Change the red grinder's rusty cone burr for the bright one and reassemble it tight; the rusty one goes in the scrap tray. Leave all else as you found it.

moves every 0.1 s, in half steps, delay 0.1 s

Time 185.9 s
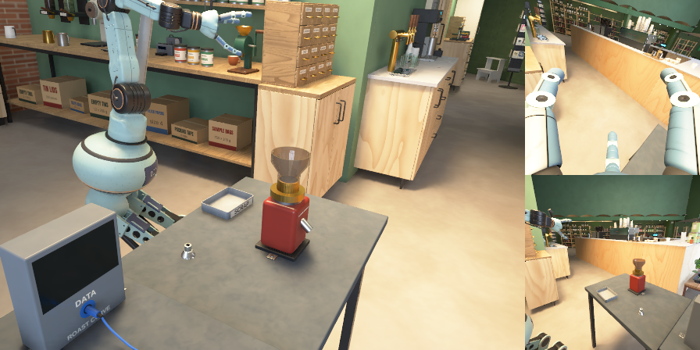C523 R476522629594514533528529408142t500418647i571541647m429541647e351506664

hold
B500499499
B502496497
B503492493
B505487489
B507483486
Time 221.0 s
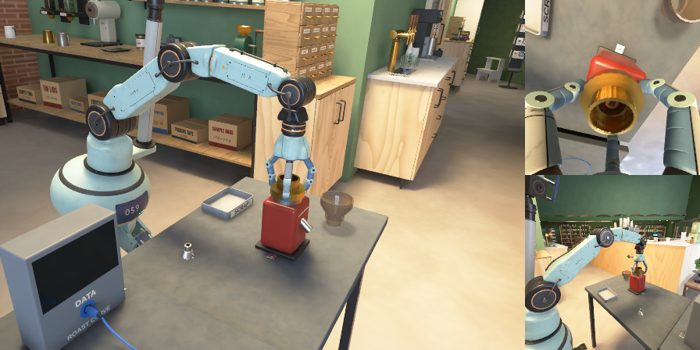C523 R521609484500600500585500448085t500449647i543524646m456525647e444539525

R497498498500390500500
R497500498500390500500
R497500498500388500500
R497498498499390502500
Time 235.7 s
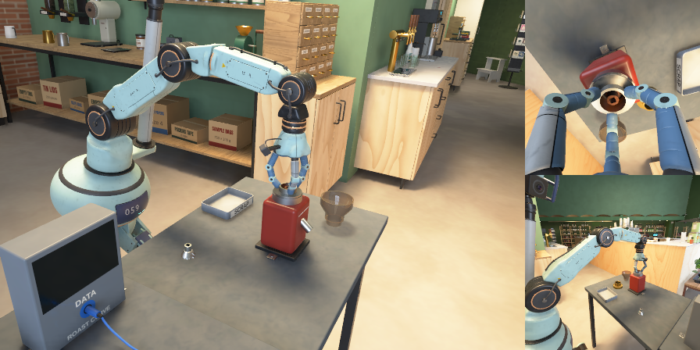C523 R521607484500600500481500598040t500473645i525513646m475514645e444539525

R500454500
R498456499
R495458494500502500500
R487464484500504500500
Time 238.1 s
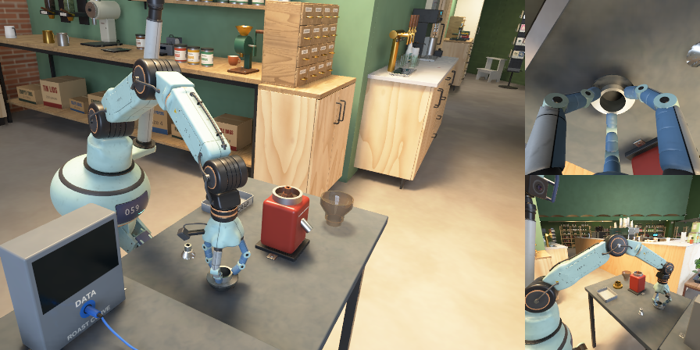C523 R483645441500600500518500598040t500473645i525513646m475513645e433547502

hold
Rt500510496i486492494m515492494
Rt500501500i499500500m501500500
Rt500498500i502501500m498501500
Rt500496500i503502500m497502500
Rm497501500
Ri502501500m498501500
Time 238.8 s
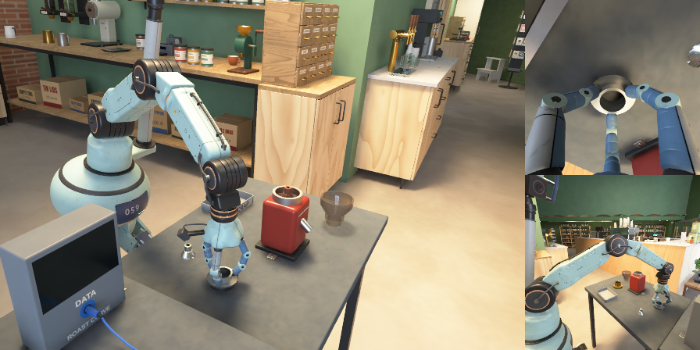C523 R483646441500600500518500598046t500469646i527514646m472515646e433547502

Rt500498500i502502500m498501500
Rt500498501m499502501
Rt500498501i502502501m499502501
Rt500498501
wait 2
R502478501i499500500
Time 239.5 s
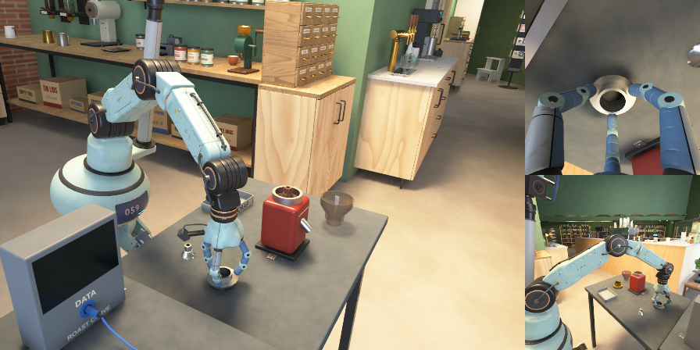C523 R483646441500600500518500598054t500465647i531517647m470517647e433547502

R502454501
R506436509
R515428518500496500500
R529424532500492500500
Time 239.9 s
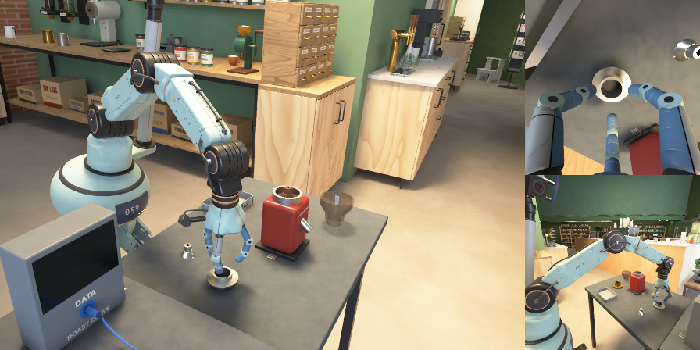C523 R484635442500600500518500598054t500465647i530517647m470517647e432544504

R538426546502488501500
R547424555500486500500
R550430557500484500500
R552436561502484501500
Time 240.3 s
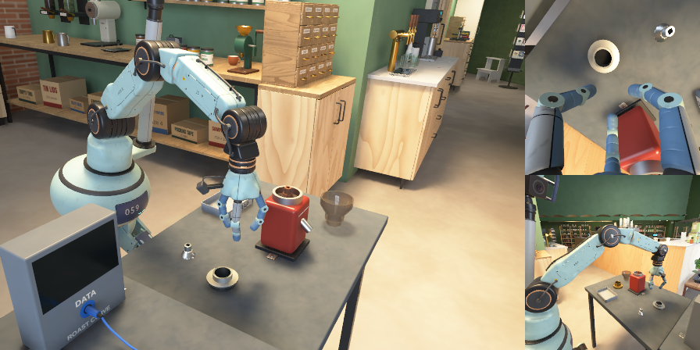C523 R493619452500600499509501600053t500465647i530517647m470517647e432537511

R556438563503484500500
R556444566501484498500
R556446566500484500500
R558450567500484500500
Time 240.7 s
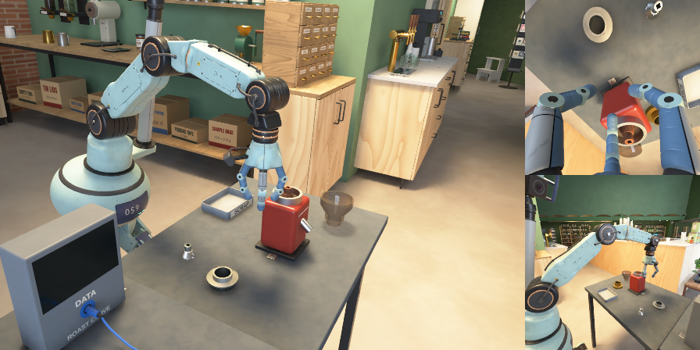C523 R505606466500600500496500600053t500465647i530517647m470517647e435535518

R555458565502484501500
R549468559502484501500
R542480549500486500500
R534494538501490498500
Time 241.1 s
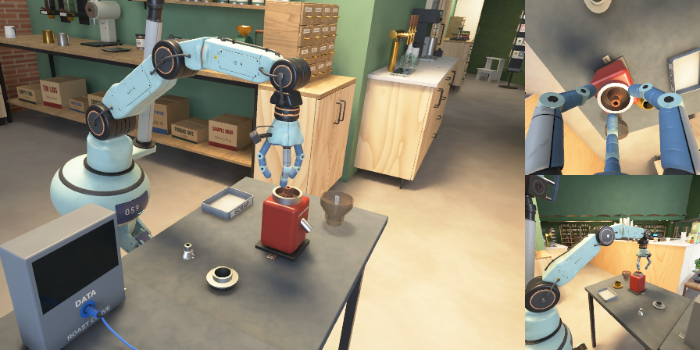C523 R517597480500600500483500599053t500465647i530517647m470517647e442538524

R525504527501494498500
R512506514
R504504505500498500500
R500500500
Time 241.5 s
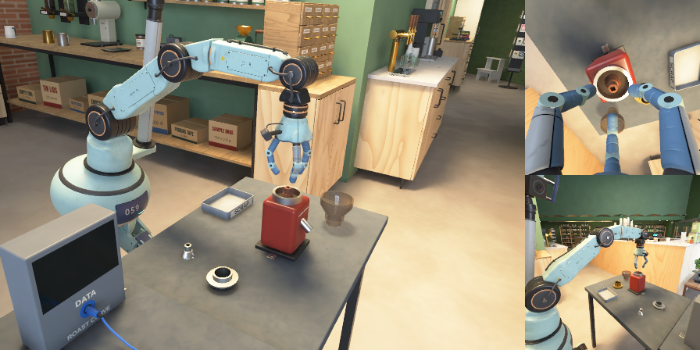C523 R521597484500600500481500598053t500465647i530517647m470517647e444539525

hold
R498502499t500505500i495497500m505498500
R500518500
R500532500t500505500m505497500
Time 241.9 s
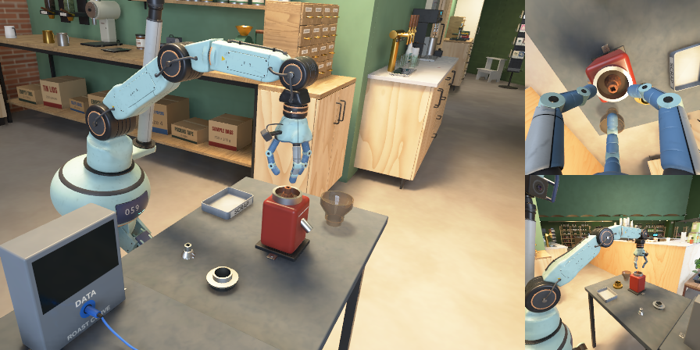C523 R521598484500600500480500598049t500467647i528516647m471516647e444539525

R500540500t500505500i495497500m505497500
R499538502t500505500m504497500
R500530500t500504499i495497499m504497499
R500522500t500509497i489494495m511493495
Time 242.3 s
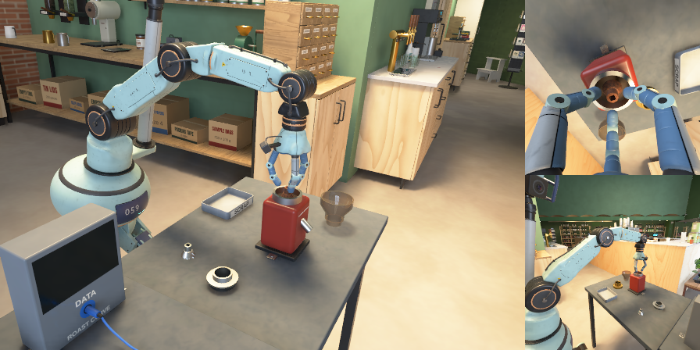C523 R521606484500600500480500598037t500473647i523513647m477513647e444539525

R498512499t500503499i496498499m504498499
Rt500499501i502501501m499501501
R500500500
hold
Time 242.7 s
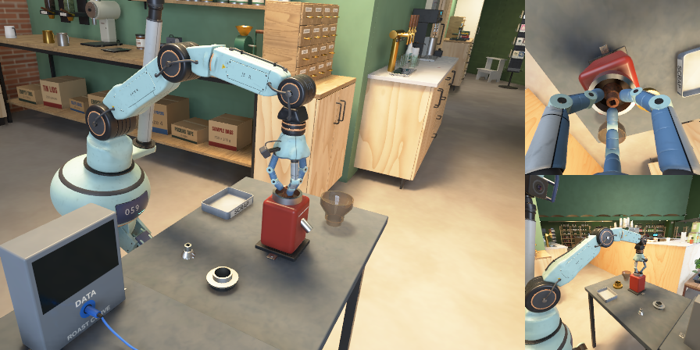C523 R520608484500600500480500598029t500476646i519511646m481511646e444539525

Rt500505501i496498501m504498501
Rt500512500i490494500m510494500
Rt500512500i490494500m510494500
Rt500507497i492495496m508495496
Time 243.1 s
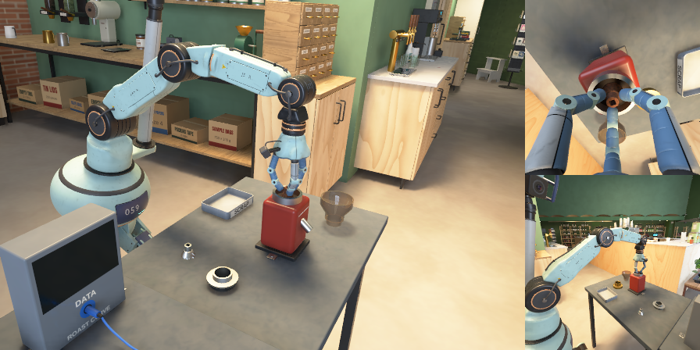C523 R521608484500600500480500598016t500484647i514508647m486508647e444539525

Rt500512493i484491490m517491490
Rt500518489i477487483m523487483
Rt500519490i476487484m524487484
Rt500520488i474486482m526485481
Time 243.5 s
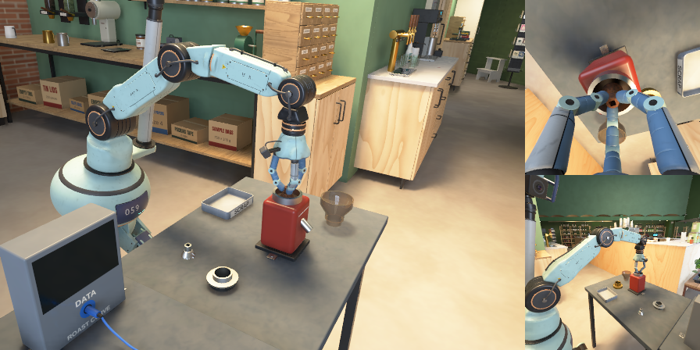C523 R521608484500600500480500598012t500486646i513507645m488507646e444539525

Rt500521488i474486481
hold
Ri474485481
R500496500
R500480500
R500464500
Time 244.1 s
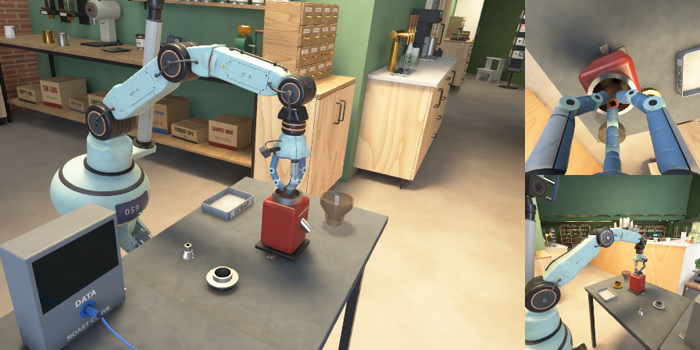C523 R521608484500600500480500598012t500486645i513507645m488507646e444539525

R500454500
R497456505
R482468522500498500500
R466482542500494500500
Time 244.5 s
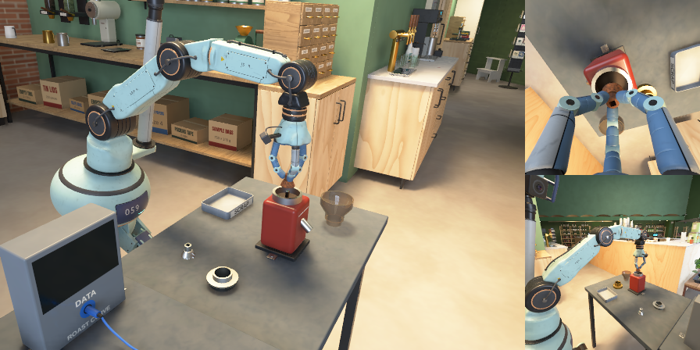C523 R520599485500600500480500598012t500486645i513507645m488507646e443538526

R449500562500492500500
R437516576502490501500
R431526581502490501500
R431532581500490500500
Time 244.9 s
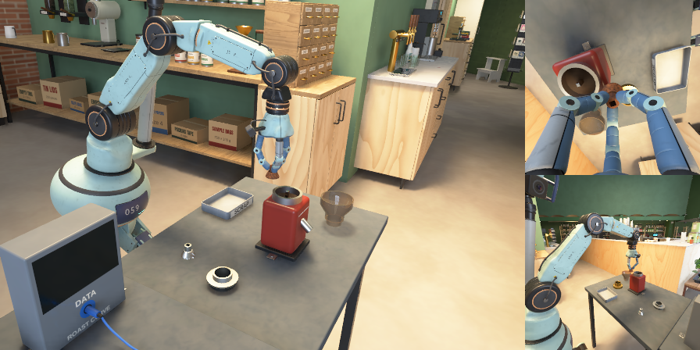C523 R508600499500600500474500596012t500486645i513507645m488507646e433523534

R432538579500490500500
R434542581502490501500
R436546577500490503500
R436550575500490503500i474486481m526484480
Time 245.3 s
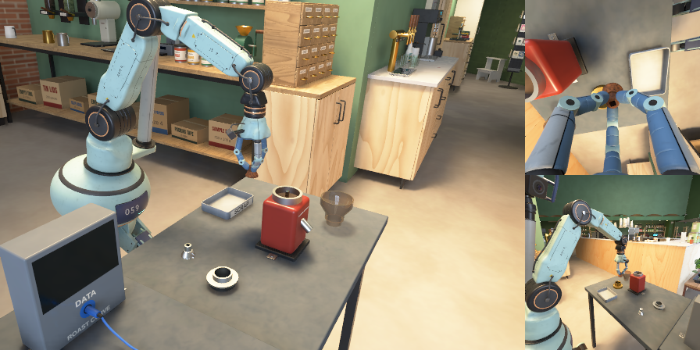C523 R494609517501600500467501594012t500486645i513507645m488507646e420512543

R440554572502490501500
R444556566502492501500
R455556554502494501500
R467554540502494501500
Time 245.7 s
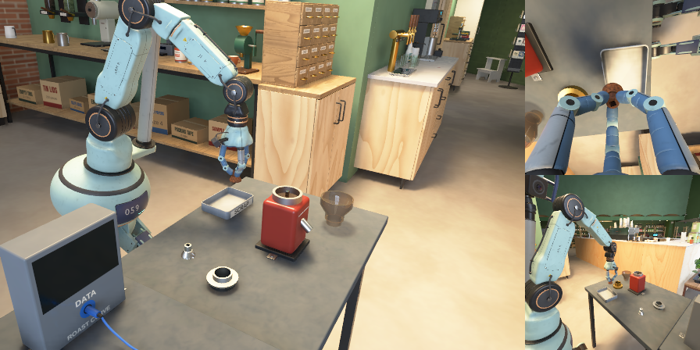C523 R481621532500600500460500592012t500486645i512507645m487507646e413508548

R479548527
R488540514500498500500
R495524507
R499508502
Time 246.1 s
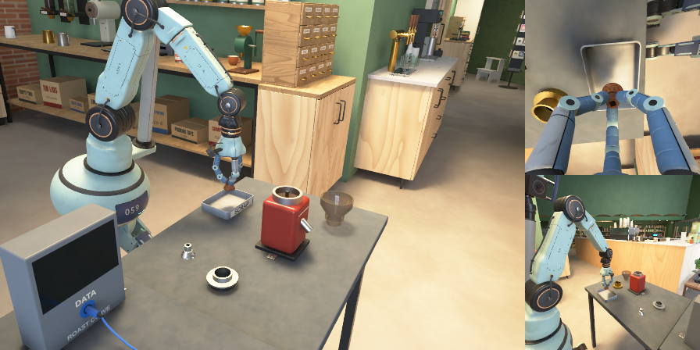C523 R478631537500600500458500591012t500486645i512507645m487507646e414509548

hold
hold
R500522497
R496546495
R498556496
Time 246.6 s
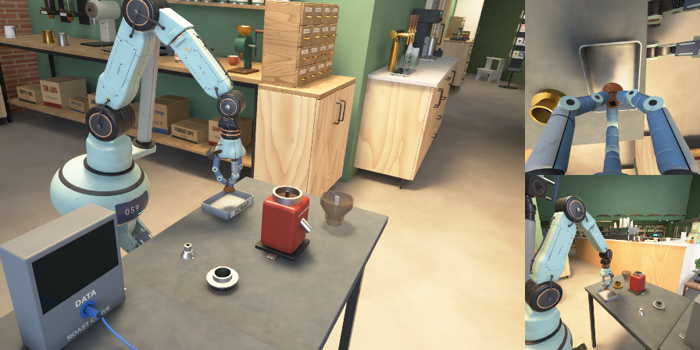C523 R477633537500600500458500591012t500486645i512507645m487507646e416509548

R498552499
R497542500
R500528500
R500514500
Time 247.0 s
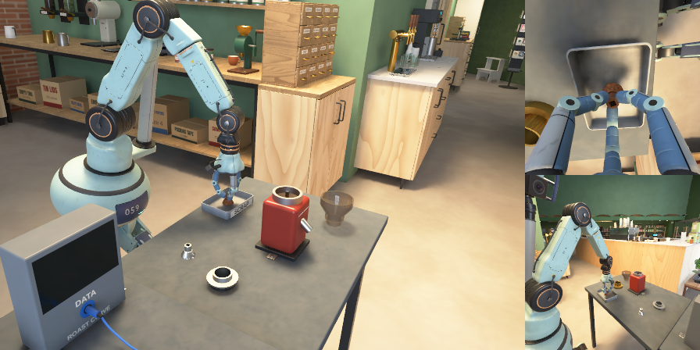C523 R477644536499600500458500591012t500486645i512507645m487507646e423514546

hold
hold
R500502500t500511495i486492492m515492492
Rt500500499i499500500m501500500
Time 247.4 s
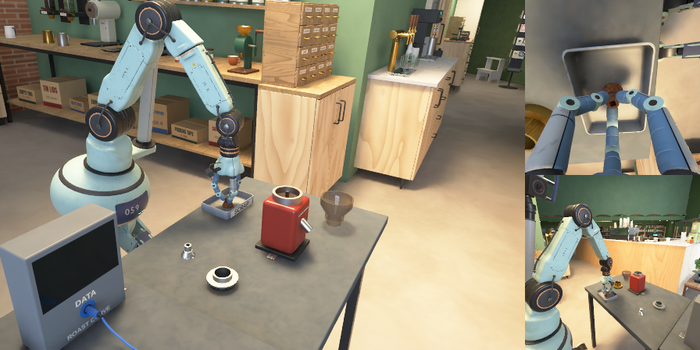C523 R477645536500600500458500591013t500486646i513507646m487507646e424514546

Rt500498500i502501500m498501500
Rt500496500i503502500m496502500
Rt500494500i505503500m494503500
Rt500493500i506504500m494504500
Rt500495501i504503501m496502501
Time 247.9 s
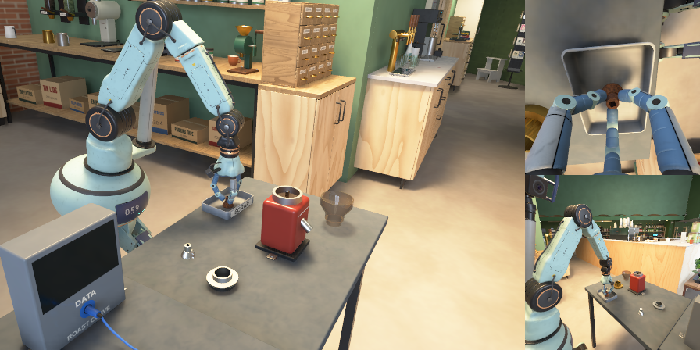C523 R477646536500600500458500591023t500480646i517510646m483510646e425514546

hold
hold
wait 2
R500478500t500498500i502501500m499501500
R499456494
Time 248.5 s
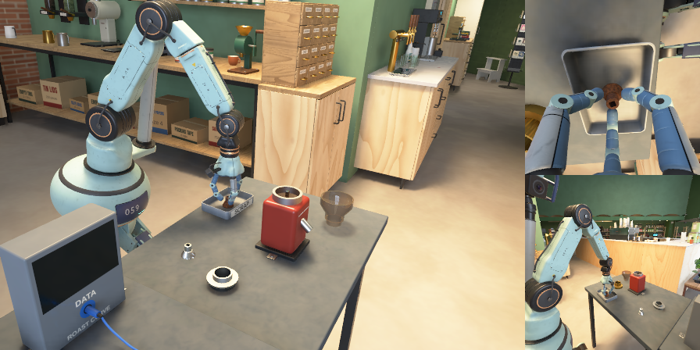C523 R477645536500600500458500591030t500477647i520512647m480511647e425514546

R493450475500506500500
R486454454500514500500
R482464429500522500500
R476474412500528500500
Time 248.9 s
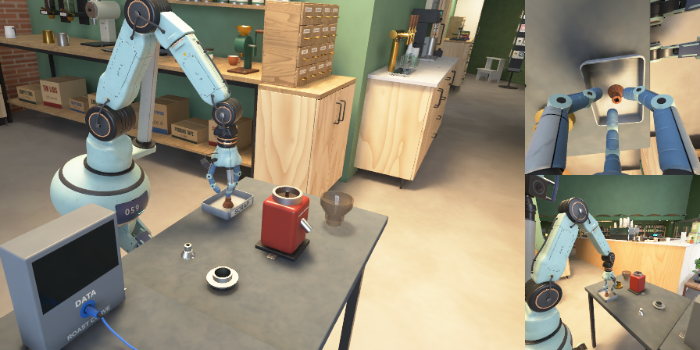C523 R474634527500600500467500594034t500475647i522513647m479512647e416510545

R471480402500530500500
R471486402500530500500
R471490402499530502500
R471494402499530502500
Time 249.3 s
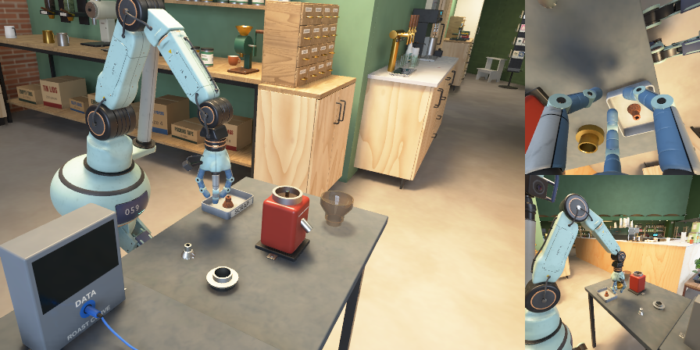C523 R469631508501600501487499599034t500475647i522513647m479512647e413509541

R473496403499530502500
R472498400497530500500
R472502404497530500500
R474506411499528502500
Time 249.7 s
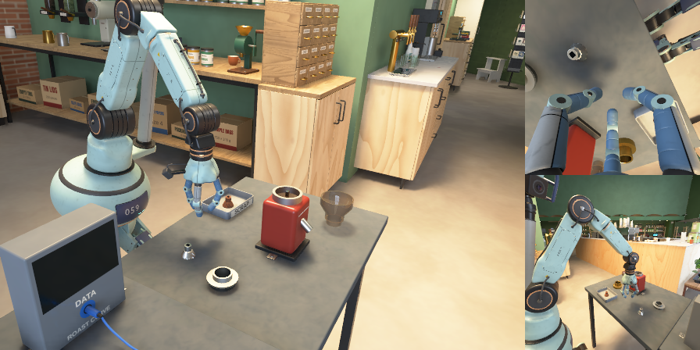C523 R462630486500600500509500600034t500475647i522513647m479512647e414512534

R477510421499524502500
R483512437498520499500
R486518454498514499500
R490522469499510502500
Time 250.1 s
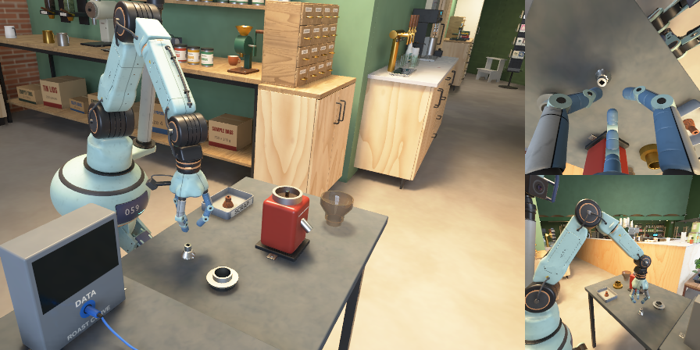C523 R458632471500600501526499596034t500475647i522513647m479512647e415516526

R497514483
hold
R500500500498500499500
hold
